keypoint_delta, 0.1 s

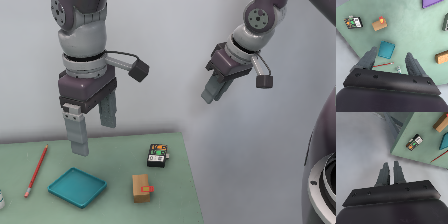R 98 431 746, -36 90 23, -73 -12 -67, 16. L -128 396 550, 0 100 -1, -40 -1 -92, 80. Camera 572, 0 54 84, 100 0 0

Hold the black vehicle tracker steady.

R507522500470488504470479507 L518516525506500498496500502
